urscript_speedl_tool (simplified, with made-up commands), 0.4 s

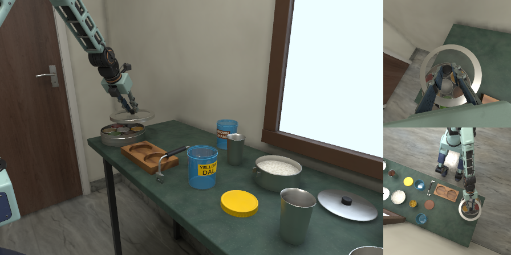R -265 237 1018, 15 78 61, 97 0 -24, 27. Camera 375, 0 31 95, 100 0 0

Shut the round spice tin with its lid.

speedl(in_tool([-0.111, -0.061, -0.003, 0.05, -0.01, -0.06]), a=5)
rq_move(255)
